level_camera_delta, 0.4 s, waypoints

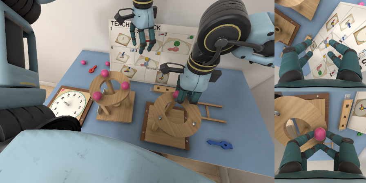R 158 316 181, 8 100 -2, 24 0 97, 21, tips 19 -19 130, 19 19 131, -19 5 126, -19 -5 126. L 18 267 386, 1 100 0, -42 0 91, 42, tips 19 29 131, 19 -29 131, -19 -29 131, -19 29 131. Head 21 58. Camera 517, 0 85 53, 100 0 0

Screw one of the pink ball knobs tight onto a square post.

R486499487500632500485t500526488i500462478m500478486r500522486 L500500500500500500500t500500500i500500500m500500500r500500500
